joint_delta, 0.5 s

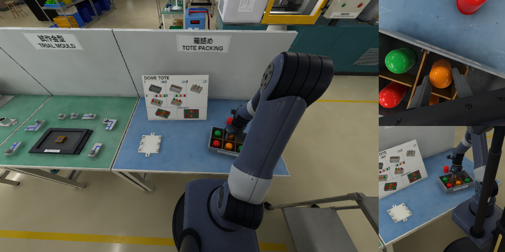R joints 14 38 106 5 33 -43, 438 -84 47, 6 3 -100, 43 -90 0, 39. Torso joints 497. Base. Camera 15 156 713, 59 2 -81, 3 -100 0

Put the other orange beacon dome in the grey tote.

R501502500500498499515
